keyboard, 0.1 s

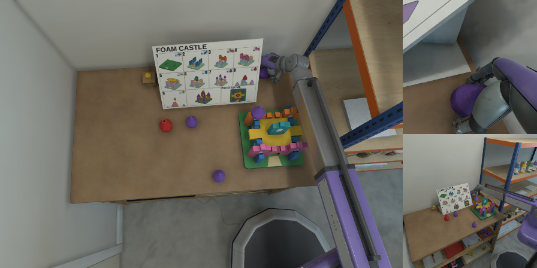R 281 1166 638, 0 100 0, -66 0 75, 64, tips 15 8 122, 23 87 123, 6 87 123, -8 31 78, -18 32 70. Base. Camera 2004, 0 96 28, 100 0 0

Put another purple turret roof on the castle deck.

> x3 thumb 0 3 0 index 0 -2 0 middle 0 -3 0
